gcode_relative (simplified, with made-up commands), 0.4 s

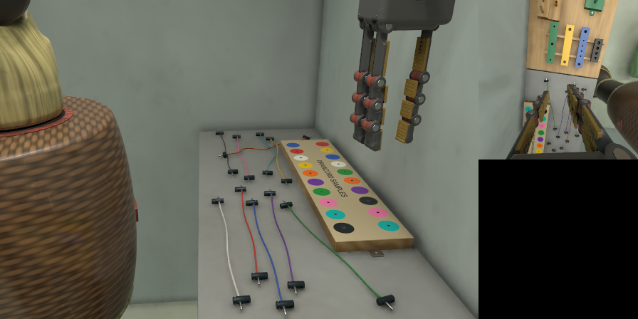R 482 -298 323, 0 1 -100, -99 11 0, 40. Base. Camera 132 -677 475, 35 86 -37, 93 -38 0

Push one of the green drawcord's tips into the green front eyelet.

G91 G1 X0.6 Y3.0 Z0.5
M100 (base) 13.0 62.5 0.0
